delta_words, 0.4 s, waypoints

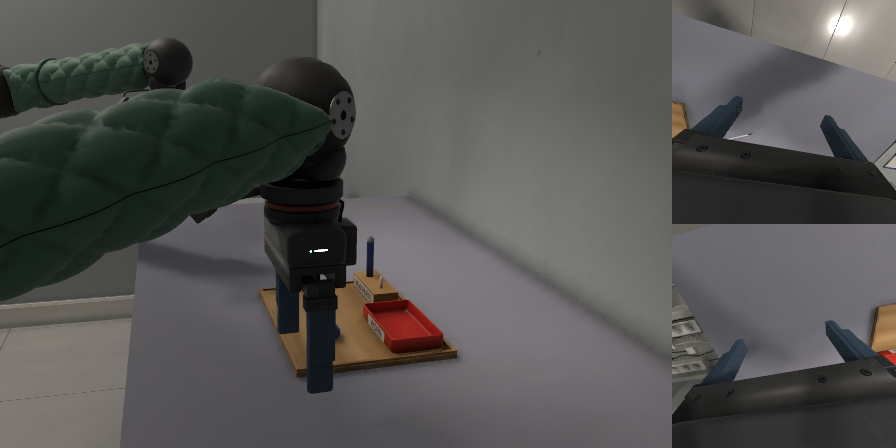R -28 265 562, 0 100 0, -28 0 96, 110. L -306 249 1280, 0 100 0, -28 0 96, 110. Camera 411, 0 26 97, 100 -1 0

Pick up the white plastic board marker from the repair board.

R right 0 L right 5 down 2 near 4 ccw 1
